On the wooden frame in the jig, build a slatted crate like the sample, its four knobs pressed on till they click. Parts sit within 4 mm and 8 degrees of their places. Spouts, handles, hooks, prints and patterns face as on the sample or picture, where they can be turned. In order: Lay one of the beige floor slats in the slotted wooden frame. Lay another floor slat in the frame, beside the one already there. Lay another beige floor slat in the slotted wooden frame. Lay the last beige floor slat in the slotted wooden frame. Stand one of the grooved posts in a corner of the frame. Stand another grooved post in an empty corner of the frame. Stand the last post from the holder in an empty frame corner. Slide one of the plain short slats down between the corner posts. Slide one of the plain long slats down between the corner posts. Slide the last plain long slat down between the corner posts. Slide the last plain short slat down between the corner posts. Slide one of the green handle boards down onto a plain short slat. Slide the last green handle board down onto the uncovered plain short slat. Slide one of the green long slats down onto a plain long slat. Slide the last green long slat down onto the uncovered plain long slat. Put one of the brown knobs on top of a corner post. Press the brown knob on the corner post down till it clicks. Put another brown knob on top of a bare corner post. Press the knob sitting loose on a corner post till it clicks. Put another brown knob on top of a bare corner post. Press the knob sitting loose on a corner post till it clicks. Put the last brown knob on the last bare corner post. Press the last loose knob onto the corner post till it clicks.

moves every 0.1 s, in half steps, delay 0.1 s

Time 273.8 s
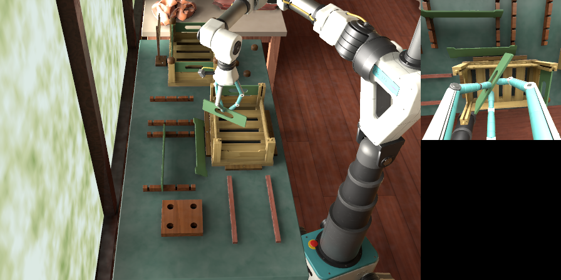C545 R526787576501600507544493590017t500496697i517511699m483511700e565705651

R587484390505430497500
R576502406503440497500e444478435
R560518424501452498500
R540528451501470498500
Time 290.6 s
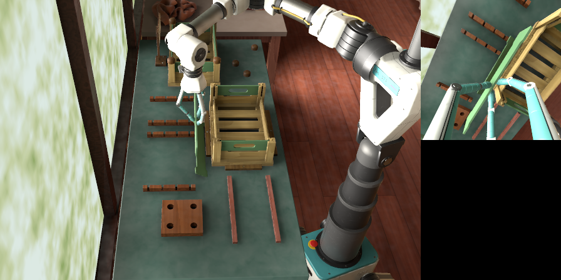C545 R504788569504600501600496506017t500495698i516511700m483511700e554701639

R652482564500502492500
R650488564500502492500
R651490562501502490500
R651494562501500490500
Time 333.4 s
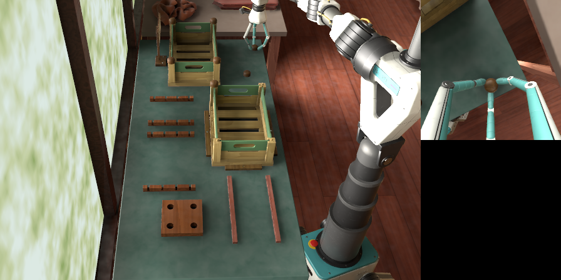C545 R564829741500600500584500555028t500480698i518510699m482510699e616735669

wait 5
R502496492
hold
hold
R503484489
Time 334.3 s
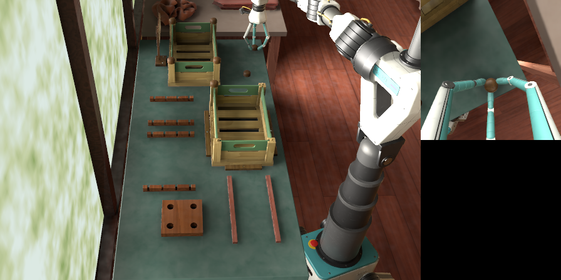C545 R564829741500600500584500555028t500480699i518510699m482510699e616735669

R504472480
R502456457500498500500
R502444430500496500500e569488506
R502436396500494500500
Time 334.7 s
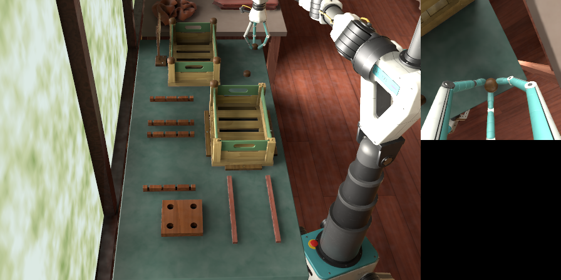C545 R564826739500600500583500555028t500480699i518510699m482510699e620733670

R503430371500492500500
R502432354498490499500
R500434346498490499500e575482493
R499438343498490499500e561490491
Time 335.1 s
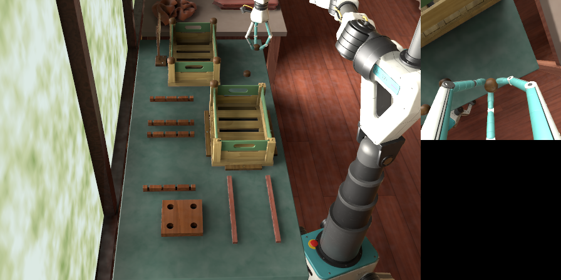C545 R564816721500600501581499559028t500480699i518510699m482510699e639729670

R499442341498490499500e548494491
R499444341496488499500e538494492
R499446341496488499500e525494495
R497446343496488499500i491494497m510496497e518494497
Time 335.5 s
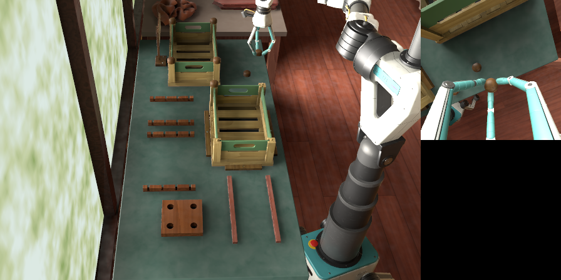C545 R564805692500600501577499564028t500480699i518510699m482510699e652727668

R499448341498490499500e504492499
R499448341498490499500e498496501
R499450341498490499500e486498504
R500456346498488499500e475498507
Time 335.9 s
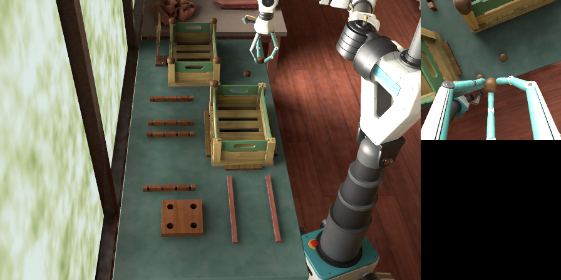C545 R564797669500600501573499568028t500480699i519510699m483510699e653726668

R498462351498490499500e464496510
R500472368498490499500e457494510
R500482389e460500509
R501496421498494499500
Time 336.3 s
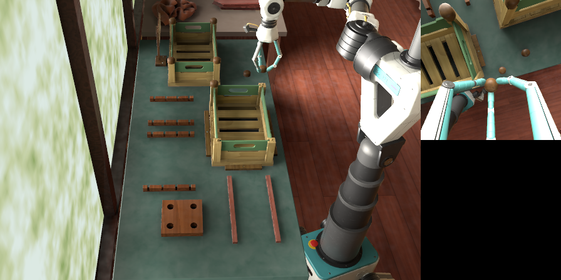C545 R563790642500600501569499573028t500480699i519510699m483510699e647725670

R501504448
R500506471498498499500
hold
hold
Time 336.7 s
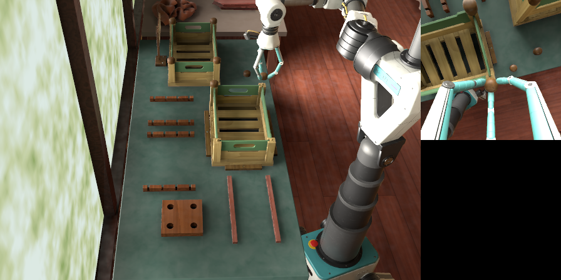C545 R564791633500600500567500574028t500480699i519510699m483510699e644725670

Ri490495497m508495498
hold
hold
hold
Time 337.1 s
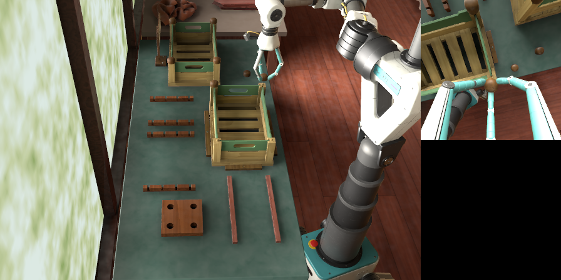C545 R564791633500600500567500574028t500480699i519510699m482510699e644725670

hold
R498500501
hold
R498500501
R500498500
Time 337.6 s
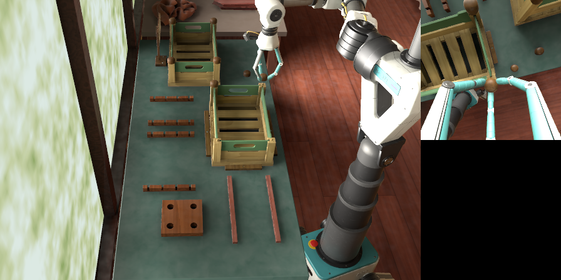C545 R563791634500600500567500574028t500480699i518510699m482510699e644725670

hold
Rm510496497
hold
R501502498
R500514500
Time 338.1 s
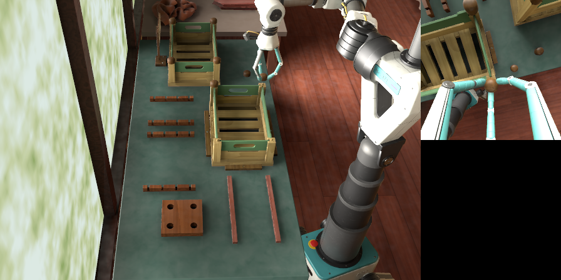C545 R563791634500600500567500574028t500480699i519510699m482510699e644725670

R501526502
R502530501
R502528499e505510497
R501522498e502510499
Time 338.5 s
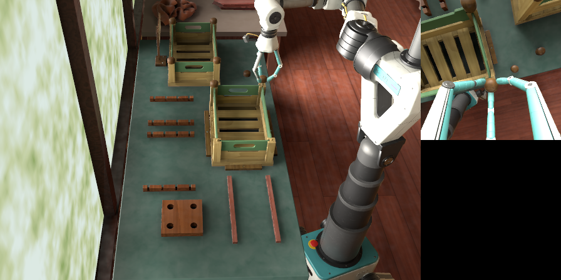C545 R563796634500600500567500574028t500480699i519510699m483510699e645725670

R501516498
R501512498
R501508498
R501506498
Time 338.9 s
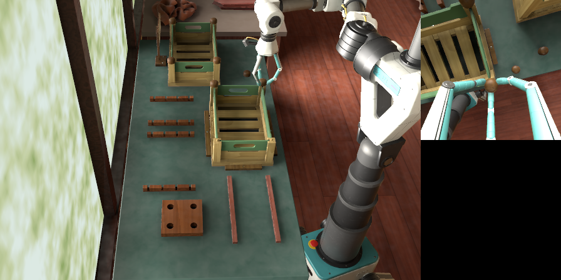C545 R563799634500600500567500574028t500480699i519510699m483510699e645726670

R501506498
hold
hold
hold
